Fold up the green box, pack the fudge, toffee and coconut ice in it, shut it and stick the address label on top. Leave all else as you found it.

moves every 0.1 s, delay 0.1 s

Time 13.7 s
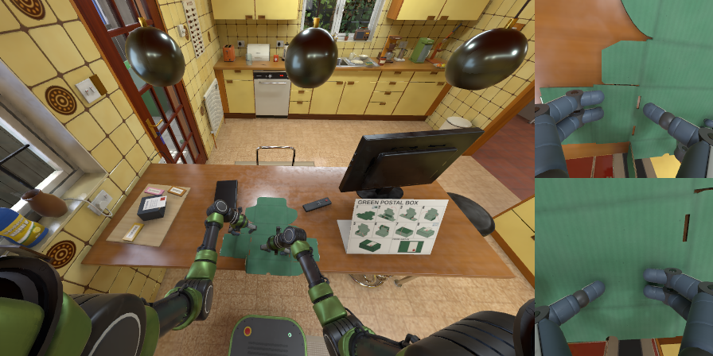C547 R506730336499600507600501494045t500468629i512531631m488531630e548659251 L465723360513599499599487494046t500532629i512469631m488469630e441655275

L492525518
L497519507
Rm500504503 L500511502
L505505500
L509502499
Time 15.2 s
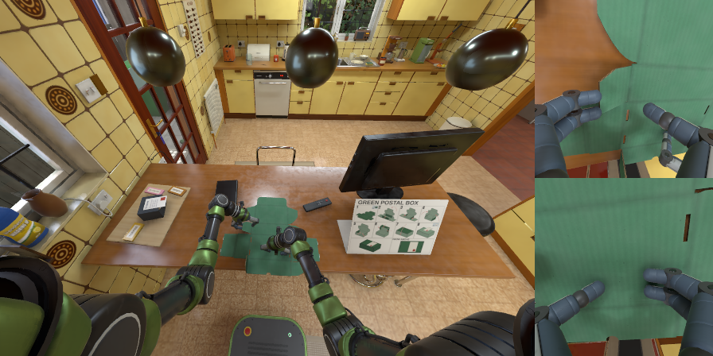C547 R506730337500600507600501494046t500468629i512531631m488531630e549659251 L471719366523597499597477494049t500532629i512466631m488466631e441652284

Rt500489504 L530492497504501487500i500505499m500506499
L530499497505501487500i500505500
L529505497505501487500m500502502
L527509497505501486500i500499502m500499503
L525513497505501486500i500496503m500495504
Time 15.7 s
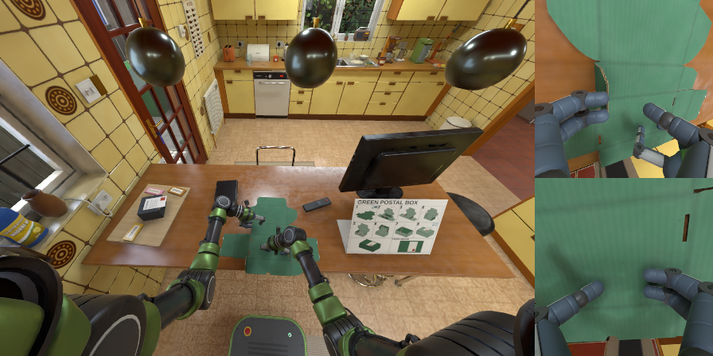C547 R506730337499600507600501494046t500467629i512531631m488531630e548659251 L482715366539592504592462492040t500532629i512475628m488476627e442653281

Rm500505504 L523515497505501486500i500496502m500494504
L520516498506501486500i500497501m500495503
L517518497506501486500m500496502
L512516498505501489500
Rt500491504m500506504 L506510499503501493500i500499500m500498500
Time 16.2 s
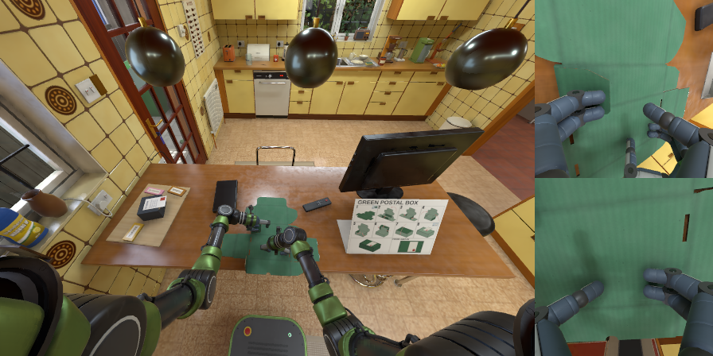C547 R506730336499600507600501494046t500467629i512531631m488531630e548659251 L491721364556583509583446487046t500532629i512470631m488468632e442653281

hold
Lm500499499
L500501500m500500499
hold
hold
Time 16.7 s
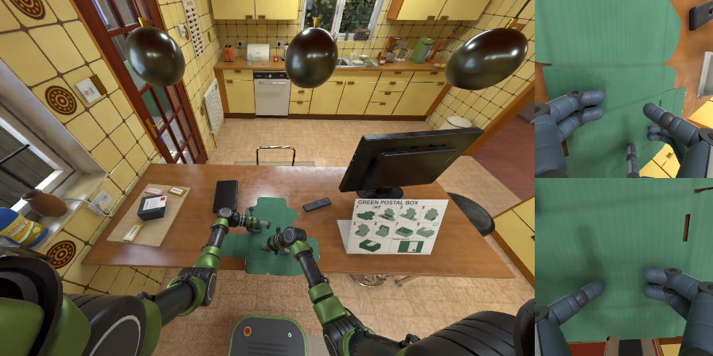C547 R506730336499600507600501494046t500468629i512531631m488531630e548659251 L492723364559580511580442485046t500532629i512469631m488468631e442652283

R502498497 L488489502498499506500m500500499
R505488495500500499500 L476479503497498512500
R514483489499500500500 L466477501495497518500
R523480483499500502500t500504499i500498499m500499499 L463483495494497521500m500501500
R532484477498500503500t500513496i500495499m500493497 L466493485494497522500
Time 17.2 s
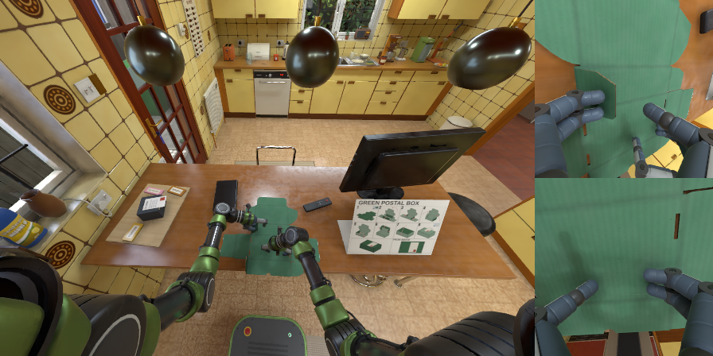C548 R509727333499600506600501494057t500459633i512531631m488536634e550659247 L485718364548587508588453489046t500532629i512469631m488468630e442654278

R536489474498500503500t500507497i500501500m500496497 L473500475494498522500
R538493473497499503500t500505499i500499500m500497500 L484507462494499521500
R539495474497499503500t500499499i500503500m500500499 L495511453495499519500
R539497474497500504500 L510516450497499518500
R538500474497500503500 L524519452500499517500
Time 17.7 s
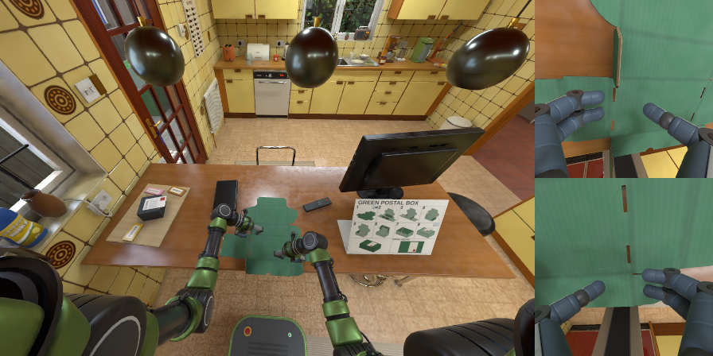C548 R523723324494600503600506495045t500468630i512530630m488531631e552659237 L476719351520598502598480494046t500532629i512469631m488469630e442657268

R531509479498500503500 L537521456503499515500
R524518486 L543522462505499514500
R513522492 L533524474505500509500
R506520497 L519524486
R500514499 L507518495
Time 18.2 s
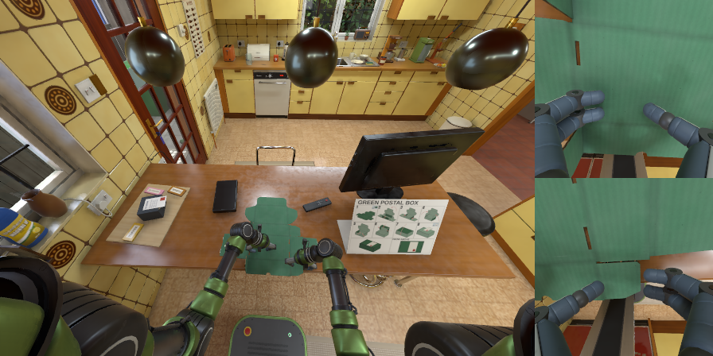C547 R533728318491600501599509494046t500467629i512531630m488531631e551659232 L489728337501600506600500494046t500532629i512469631m488469630e443659254

R497507500 L501510498
R492503500 Lt500502501m500500501
R489500500 Lt500502502
R491498500500500501500 Lt500503502
R494495500500500502500 Lm500500502
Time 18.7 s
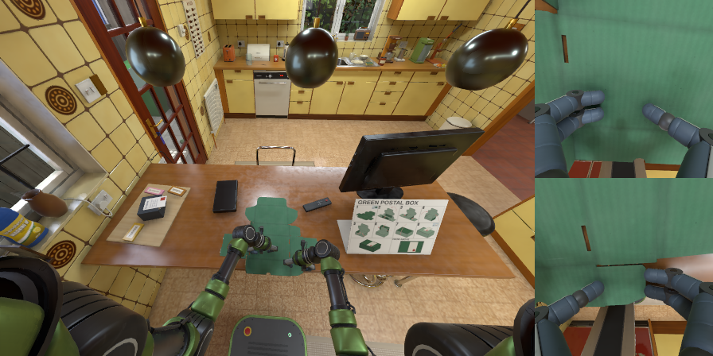C547 R532730318491600501599509494048t500467629i512533630m488533631e551659233 L490730337501600507600500494044t500531628i512469631m488469629e444659254

R495489500500500504500 Lt500503503
R495483500500500506500i500496500m500496500 Lt500504503
R492476500500500508500m500495499 Li500499500m500500503
R487472500500500510500i500494499m500494499
R481472501501500511500i500492499m500492498 Lt500505503
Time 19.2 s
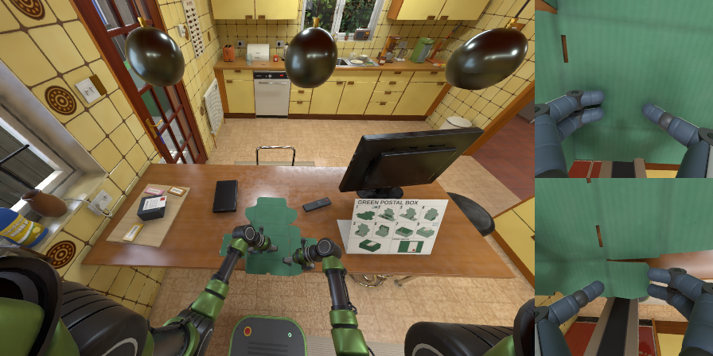C547 R530725318485599501599515494051t500467629i512536632m488536632e551659232 L490730337501600507600499494044t500530628i512469631m488469630e443659254

R476474501501500512500i500491498m500491498
R472481501501500513500i500490498m500490498 Lt500506504
R470488501500499513500i500490499m500490498 Li500501500m500500503
R470496501500499514500 Lt500507504m500500503
R471501501500500514500m500498501 Lt500507503
